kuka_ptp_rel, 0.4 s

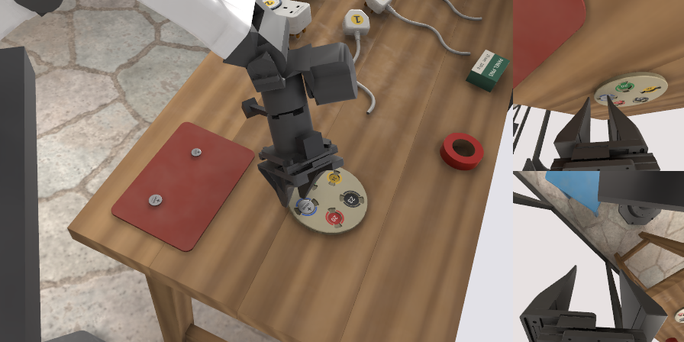R joints -24 5 103 71 90 -24, 288 -418 959, 2 0 -100, -1 100 0, 75. L joints 21 50 72 36 61 -46, 532 60 823, 14 -58 -80, 96 28 -3, 30. Camera 337 -310 1447, 20 55 -81, 96 -26 6

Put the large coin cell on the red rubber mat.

L: PTP_REL {A1 -0.66, A2 -0.71, A3 -2.12, A4 1.68, A5 -2.41, A6 -0.01}
